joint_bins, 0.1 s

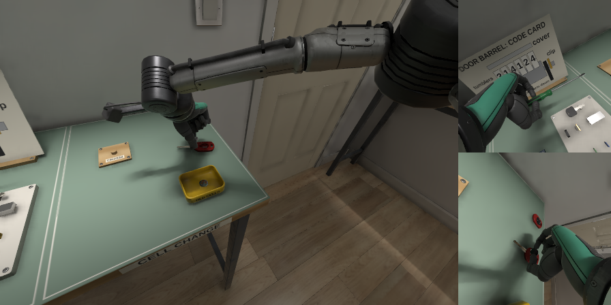R joints 130 16 -114 95 73 -81 80, 583 -43 885, -2 -29 -96, 99 -10 1, 6, tips 18 31 107, 18 61 108, 7 44 65, -10 41 58, -22 41 52. L joints 110 98 -77 106 -84 67 -155, 501 441 971, 4 -29 -96, -98 -17 1, 2, tips 18 -33 107, 19 -57 108, 7 -44 68, -10 -41 61, -20 -38 55. Torso joints 145. Base. Head -14 27. Camera 202 -22 1188, 71 -21 -67, -23 -97 6

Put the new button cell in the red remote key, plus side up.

128 130 126 130 127 127 128 0 128 128 128 128 128 128 128 128 128 128 128 128 128 128 128 127 129 127 129 128 127 128 0 128 128 128 128 128 128 128 128 128 128 128 128 128 128 128 129 128 128 128 128 128
